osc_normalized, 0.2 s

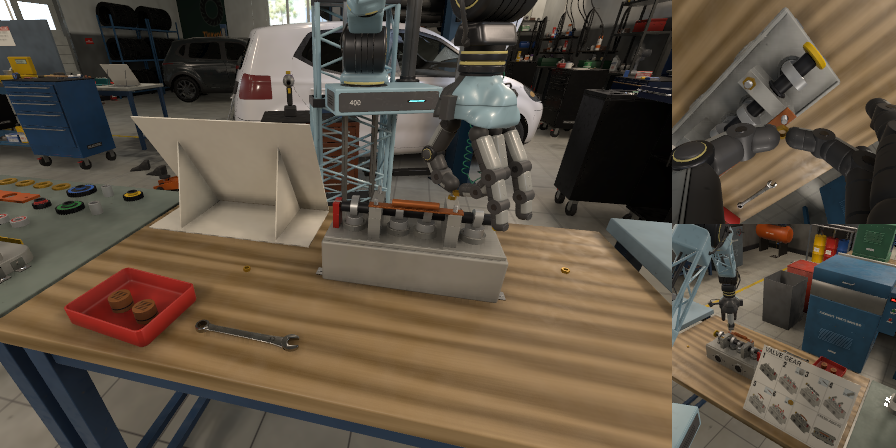R 767 -22 191, 0 1 -100, 93 37 0, 5, tips 0 -16 159, 30 95 177, 0 12 161, -30 96 176. Base. Camera 1221 -312 394, -87 16 -47, 18 98 0

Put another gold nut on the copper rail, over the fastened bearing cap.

[0.007, 0.006, -0.048, -0.006, 0.008, 0.000, 1.00, 0.000, 0.000, 0.000, 0.000, 0.000, 0.000, 0.000, 0.000, 0.000, 0.000, 0.000, 0.000, 0.000, 0.000, 0.000]
